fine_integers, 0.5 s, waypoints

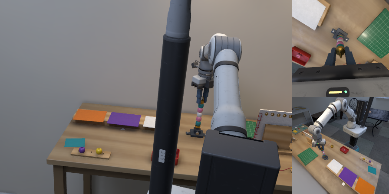R 733 139 980, 0 0 -100, 75 -67 0, 24. Camera -706 45 1588, 89 22 -40, 27 -96 7
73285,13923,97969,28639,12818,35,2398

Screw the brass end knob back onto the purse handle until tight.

73310,13927,97934,28630,12839,30,3898
